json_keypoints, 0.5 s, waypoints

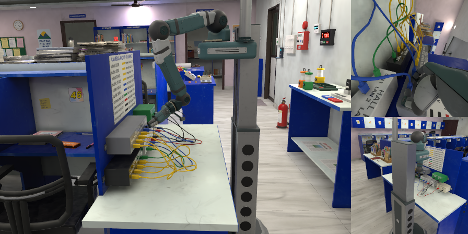R 412 220 152, 81 -9 -58, 16 98 8, 6, tips 17 33 105, 18 62 110, 7 45 63. Base. Camera 167 1582 546, 7 -97 -24, -100 -7 -3
{"arm": {"points": [315.4, 230.6, 221.9, 410.3, 207.7, 150.9, 414.4, 232.8, 152.9], "thumb": [17.4, 33.1, 105.3], "index": [18.1, 62.0, 109.8], "middle": [6.6, 45.3, 62.9]}, "base": [0.0, 0.0, 0.000]}

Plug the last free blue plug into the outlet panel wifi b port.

{"arm": {"points": [315.0, 230.1, 222.6, 409.3, 204.0, 151.5, 414.5, 234.7, 153.9], "thumb": [17.1, 29.0, 106.2], "index": [16.8, 66.1, 108.5], "middle": [6.6, 44.3, 72.8]}, "base": [1.1, 0.0, 0.000]}
